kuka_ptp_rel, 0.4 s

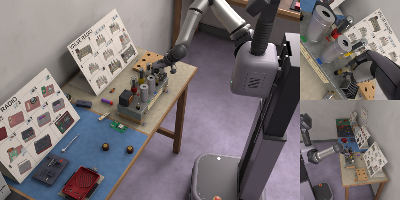R joints 131 30 39 124 -118 -54 110, 474 -78 134, 0 0 -100, 99 -15 0, 2, tips 11 29 105, 15 51 105, 5 37 61, -8 35 54. Torso joints 769. Base. Camera 311 1227 1289, 11 -70 -71, -99 -16 1

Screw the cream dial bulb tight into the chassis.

GRIP(7.9)
SET_thumb({thumb_x -2.0, thumb_y -16.7, thumb_z 3.8})
SET_index({index_x -3.1, index_y 15.9, index_z 3.9})
